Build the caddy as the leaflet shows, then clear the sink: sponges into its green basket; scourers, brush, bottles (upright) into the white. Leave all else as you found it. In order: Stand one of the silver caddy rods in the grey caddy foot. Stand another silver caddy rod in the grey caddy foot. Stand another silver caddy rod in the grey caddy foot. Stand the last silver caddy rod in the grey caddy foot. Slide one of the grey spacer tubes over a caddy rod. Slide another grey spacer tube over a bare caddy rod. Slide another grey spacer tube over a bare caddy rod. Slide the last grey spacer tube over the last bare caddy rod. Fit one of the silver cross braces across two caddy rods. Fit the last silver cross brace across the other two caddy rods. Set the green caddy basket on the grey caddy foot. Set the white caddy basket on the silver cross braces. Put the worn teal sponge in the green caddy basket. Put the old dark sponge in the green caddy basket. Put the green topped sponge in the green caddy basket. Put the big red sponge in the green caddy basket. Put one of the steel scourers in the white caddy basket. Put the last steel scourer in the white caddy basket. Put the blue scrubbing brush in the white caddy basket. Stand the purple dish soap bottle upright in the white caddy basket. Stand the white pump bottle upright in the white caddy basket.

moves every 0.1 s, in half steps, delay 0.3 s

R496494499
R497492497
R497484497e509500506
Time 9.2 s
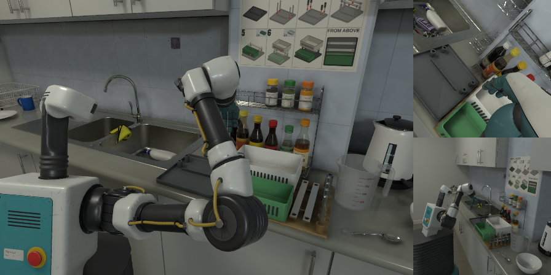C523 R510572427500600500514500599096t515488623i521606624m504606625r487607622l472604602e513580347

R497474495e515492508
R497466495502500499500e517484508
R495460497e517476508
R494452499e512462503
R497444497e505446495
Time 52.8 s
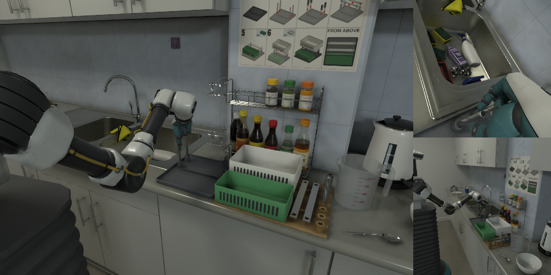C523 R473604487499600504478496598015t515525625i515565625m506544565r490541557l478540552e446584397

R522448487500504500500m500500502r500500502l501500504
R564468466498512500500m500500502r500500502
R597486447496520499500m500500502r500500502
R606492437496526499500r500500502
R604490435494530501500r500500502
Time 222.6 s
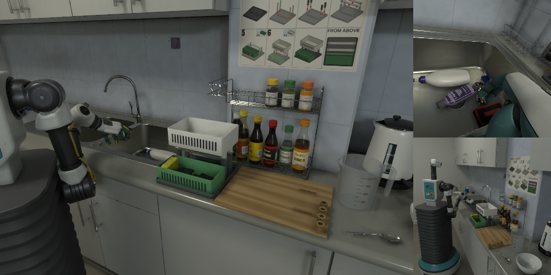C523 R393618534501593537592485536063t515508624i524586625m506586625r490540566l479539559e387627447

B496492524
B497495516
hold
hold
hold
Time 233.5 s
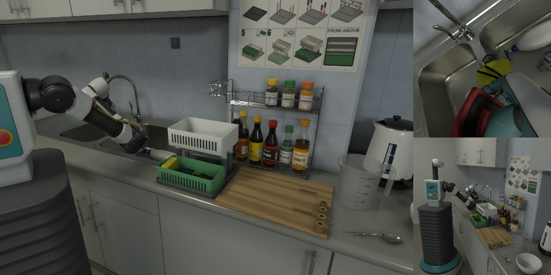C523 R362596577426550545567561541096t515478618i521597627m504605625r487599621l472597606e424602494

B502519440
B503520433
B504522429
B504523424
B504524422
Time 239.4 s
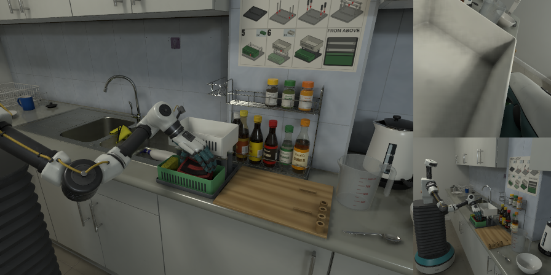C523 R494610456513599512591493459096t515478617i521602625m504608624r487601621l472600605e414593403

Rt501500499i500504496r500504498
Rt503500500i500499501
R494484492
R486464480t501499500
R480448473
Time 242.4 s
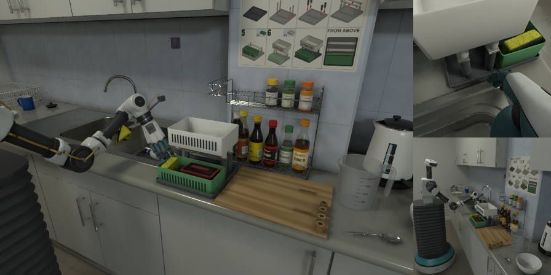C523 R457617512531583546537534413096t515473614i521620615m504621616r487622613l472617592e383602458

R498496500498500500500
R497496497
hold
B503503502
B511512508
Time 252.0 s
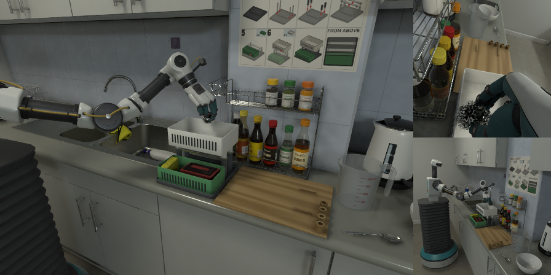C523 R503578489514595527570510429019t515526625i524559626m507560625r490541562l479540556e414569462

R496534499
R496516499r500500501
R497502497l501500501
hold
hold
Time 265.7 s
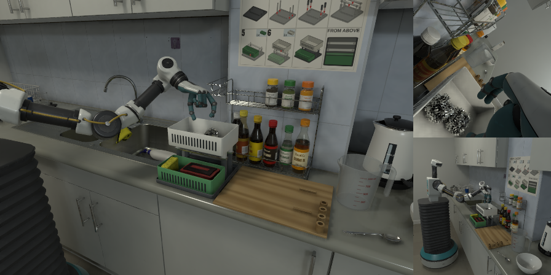C523 R497574483515593467594476475056t515512625i524582625m507582625r490540566l478539560e411576465

hold
B500500504
B500500515
B501500531
B501500546
B501500558
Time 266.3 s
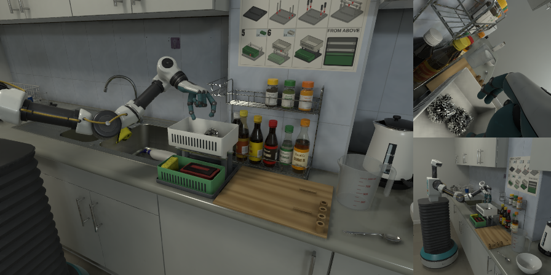C523 R496574485515593468594476476056t515512625i524582625m507582625r490540566l478539560e410576466

B501499565
R497496497 B501499569
B501500568
B501500562
B501500554
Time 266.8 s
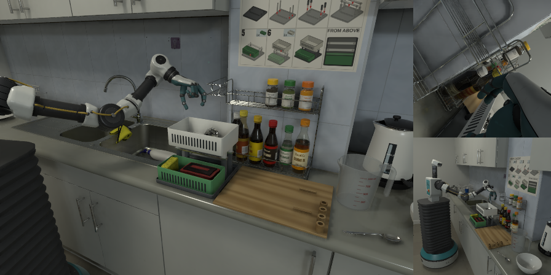C523 R485574526522593471597476495056t515512625i524582625m507582625r490540566l478539560e406576487

B501500540
B501500525
hold
hold
hold
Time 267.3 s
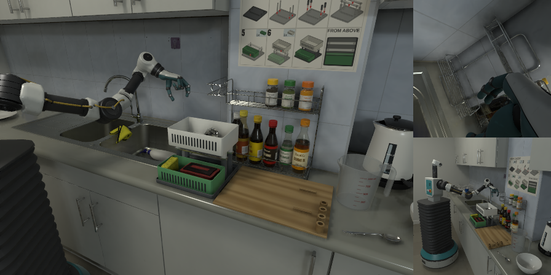C523 R466574562527593476596476514056t515512625i524582625m507582625r490540566l479539560e395576510

hold
hold
R497522495502506499500t500502500i500498500m500498500
R497552489505512497500t500505500i500495500m500495500
R498584483508522494500
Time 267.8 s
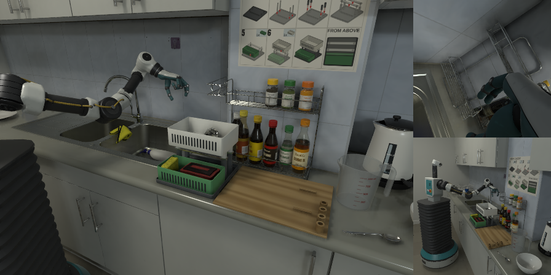C523 R466574563527593476596476515056t515512625i524582625m507582625r490540566l479539560e394576512

R497604479512530493500t500504500i500495500m500495500
R495614478514534491500t500500499i500499500m500499500
R494616480514536491500t500504500i500498500m500498500l500500499
R494616480516534492500t500503500i500498500l501500500
R494616480516530492500t500504500m500498500
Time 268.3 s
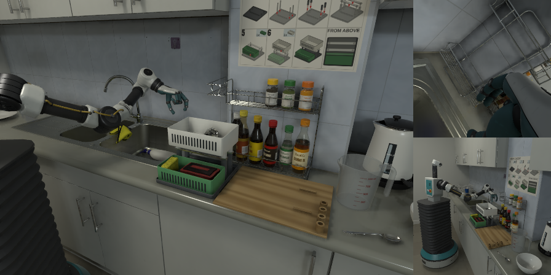C523 R466594560527594478596471495045t515516625i523577625m506576625r490540566l478539560e394585506

R497616477517526490500t500499500i500499500m500500501
R495618476516524492500t500500499m500499500
R496612474514520493500t500499500
R496602474512514493500t500501500
R496580481507508496500
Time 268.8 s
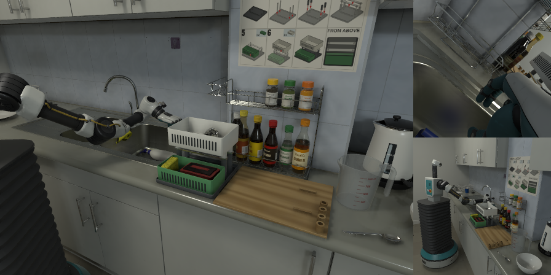C523 R465627555530594484587466464041t515519624i523575625m506575626r490540566l479539560e389595502

R498554491504502499500
R496524499
hold
R499494498
hold
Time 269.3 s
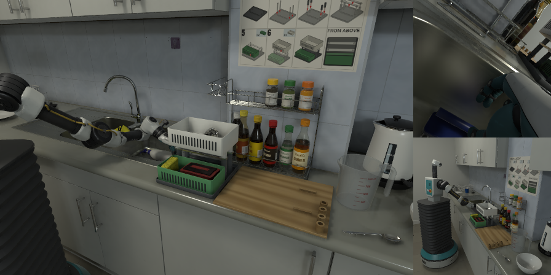C523 R465650551532594488582467454040t515520624i523575625m506574625r490540566l479539560e384600502

R499498496
R499512496
R499530494498502500500
R497536495
R497532497
R497516497
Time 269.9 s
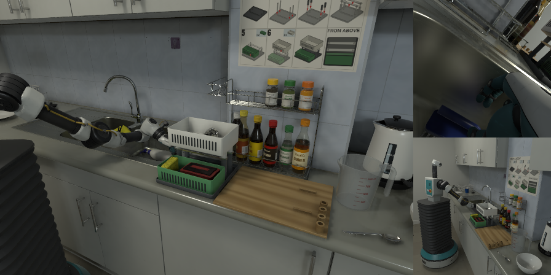C523 R465651551532594488583467454040t515520624i523575625m506574625r490540566l479539560e383600503

hold
hold
hold
hold
hold
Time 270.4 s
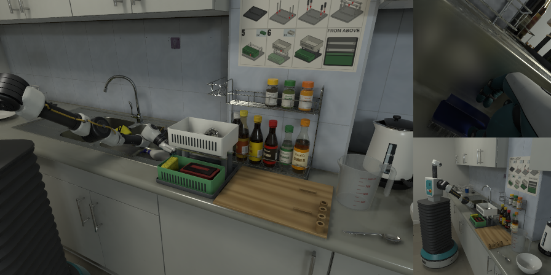C523 R465659551532594487582466454040t515520624i523575625m506574625r490540566l479539560e380596509

hold
R499492496
hold
R497494495
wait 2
Rt500504500i500495500m500495500
hold
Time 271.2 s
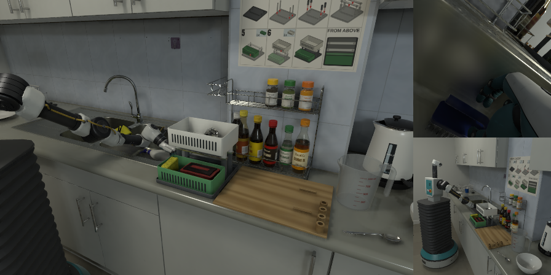C523 R465658551532594487582466454040t515520624i523575625m506574625r490540566l479539560e381596508

Rt500504500i500495500
Rt500504500i500495500m500495500
Ri500495500
Rt500504500i500495500m500495500
Rt500504500i500495500m500495500
Rt500504500i500495500m500495500
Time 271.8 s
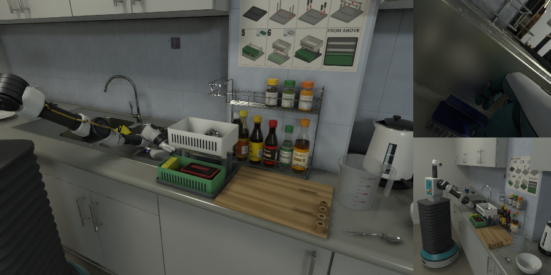C523 R465658551532594487582466454029t515524624i523569625m506569625r490540566l479539560e381597508

Rt500504500i500495500m500495500
Rt500504500i500494500m500495500
Rt500504500i500495500m500495500
Rt499500500i500498500m500499500
Rt500507498i499497498m500497498r500501499l500500499
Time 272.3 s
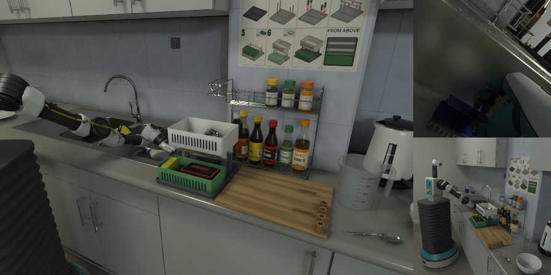C523 R465658551532594487582466454016t515530624i524561626m506561625r490540566l479539560e380596508

Rt501515495i499494497m499494497r500500497l500500497
Rt502521493i498491496m499492496
Rt502519493r500500497l501500497
R497484497i498490497m500491496r500500497l501501498
R497468497t502518494r500500497l501501498
R497450497r500500497l500500498
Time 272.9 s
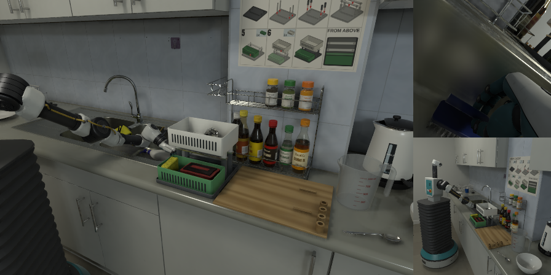C523 R465659551532594487582466454010t515533624i523557625m506558625r490540563l479539557e380596508

R496434499r500500497l500500498
R494416509500496500500
R490396524498494500500r500501498l500501498
R486384534498492501500
R481374537498490501500
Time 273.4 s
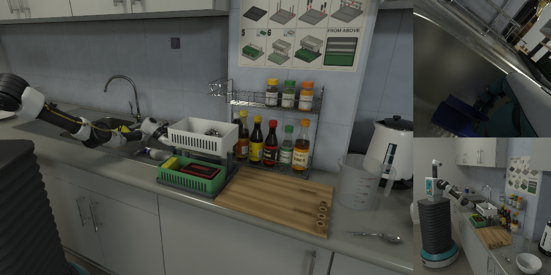C523 R465647551532594488582466454010t515533624i523557625m507558625r490540559l479540553e383600502

R480374530496488501500r499501499l500501499
R477376525496486501500
R475372525498484501500
R475374525498482501500r500501499
R477376525498480501500
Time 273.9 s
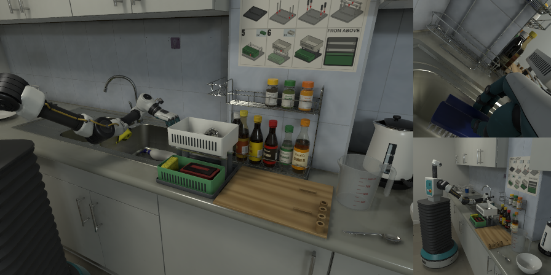C523 R461617560532594488586466463010t515533624i523557625m507558625r490541557l478541552e387595504

R479376528500476502500
R478376530499474504500
R478378532499472504500
R479398526499474504500
R486424515500480502500
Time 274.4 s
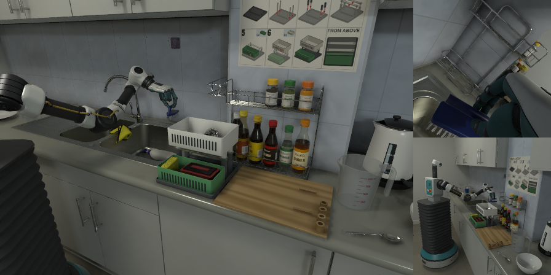C523 R455584568532594493593467481010t515533624i523557625m507558625r490542556l478542551e388587511

R490452508501488502500
R495478503502494500500
hold
hold
hold
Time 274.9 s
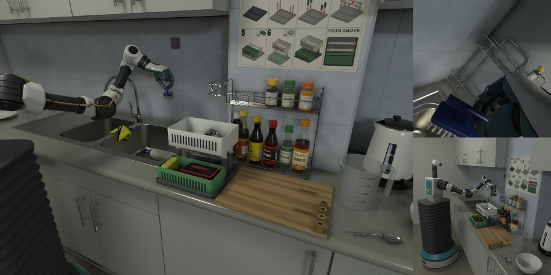C523 R451564574530595498595470498010t515533624i523557625m507558625r490542556l478542551e386576519

hold
hold
hold
R497498497
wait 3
B500500497
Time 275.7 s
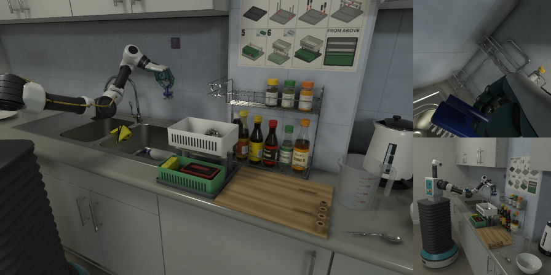C523 R452564574530595498595470499010t515533624i523557625m507558625r490542556l478542551e386576519

B500500488
B499500475
R499494496 B499499462
B499499450
B498499441
B498499433
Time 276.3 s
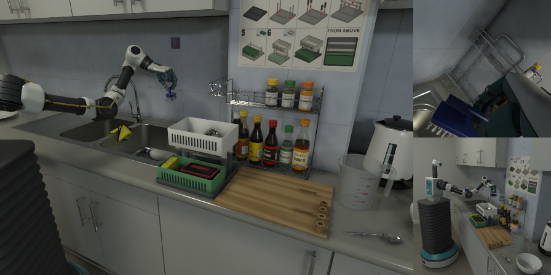C523 R458564566530595496595470494010t515533624i523557625m507558625r490542556l478542551e389576516

B498498427
B498499426
B498499424
B498499427
B498499432
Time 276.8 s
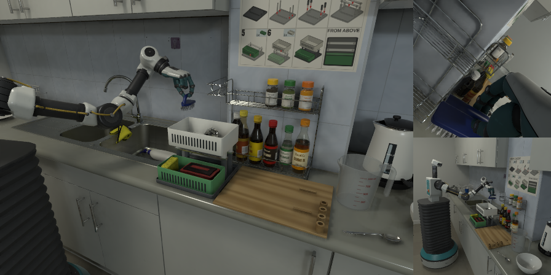C523 R482564522528595489591470471010t515533624i523557625m507558625r490542556l478542551e402576491

B499499440
B499499448
B499499460
B499499473
Rt503519494r500501499 B500500486
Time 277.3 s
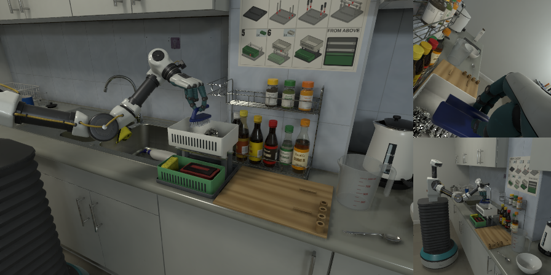C523 R494564471525595483580470449010t515533624i523557625m507558625r490542556l478542551e410576461

hold
hold
hold
hold
hold
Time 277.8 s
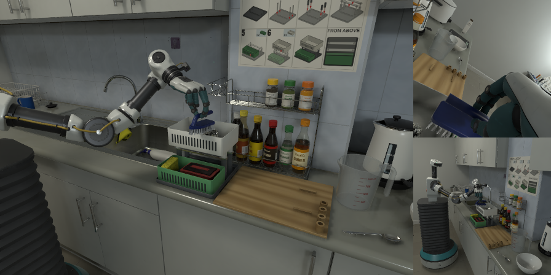C523 R495564457523595481577470443009t516533624i523557626m507558625r490543556l478542551e410576450

hold
hold
R510486509500500498500
R526476519501502496500
R534466531501502494500
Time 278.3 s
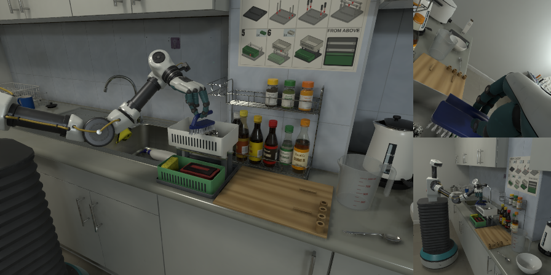C523 R496564457523595481577470443009t516533624i523557626m507558625r490543556l478542551e410576450

R536462538501500494500
R540470540502498492500
R540484540500496490500
R536502538500494492500
R531518534500492492500
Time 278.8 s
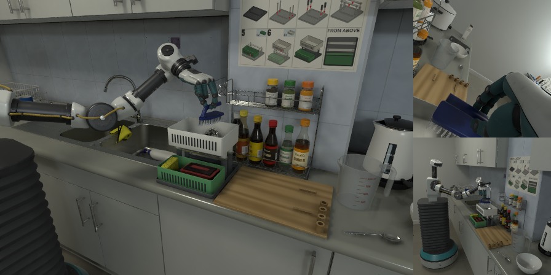C523 R504558464526595481575468443009t516533624i523557626m507558625r490543556l478542551e411566459

R518528519
R505528505
R496516499
hold
hold
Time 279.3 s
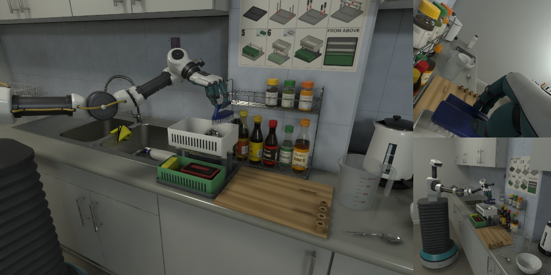C523 R513562472532593482576463446009t516533624i523557626m507558625r490543556l478542551e410557465

hold
R497496497
hold
R497496495
hold
hold
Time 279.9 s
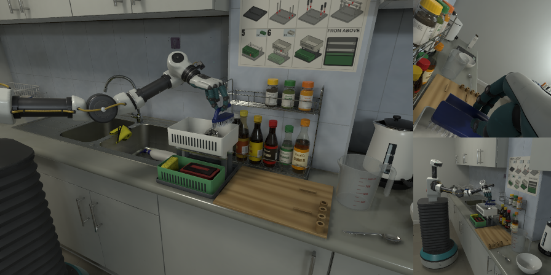C523 R513564472533593483576463446009t516533624i523557626m507558625r490543556l478542551e410560465

hold
R494514501498500500500
R493534504
R495546505498500501500
R496548501
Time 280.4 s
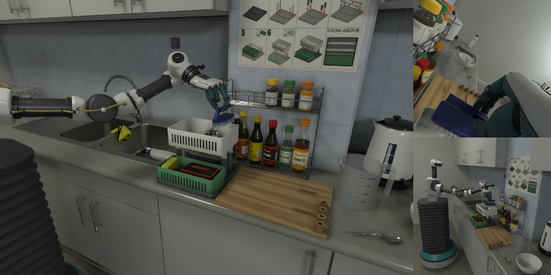C523 R513564472533593483576463446009t516533624i523557626m507558625r490543556l478542551e410560465

R496550499
R497548497
R495538497
R494526499
R496512499
